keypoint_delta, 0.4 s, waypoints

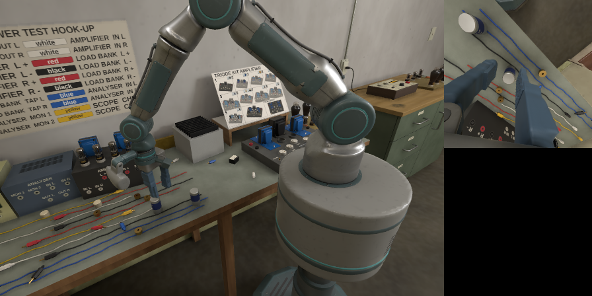R -258 486 589, 0 100 0, -57 0 -82, 40. Base. Camera 589, -3 49 87, 100 7 0

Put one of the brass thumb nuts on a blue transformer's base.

R422542437505500494493499504
